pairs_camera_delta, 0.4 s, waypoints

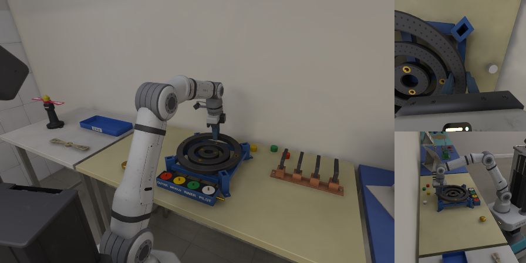R 90 20 1040, 10 86 50, 34 -50 79, 26. Base. Camera 560, -4 -90 -43

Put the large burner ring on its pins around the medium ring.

position x=+1 y=+5 z=+6 rotation rx=-1.0 ry=-0.2 rz=+0.4 grip=-13 | base forward=+0 left=+0 turn_left=+0.0
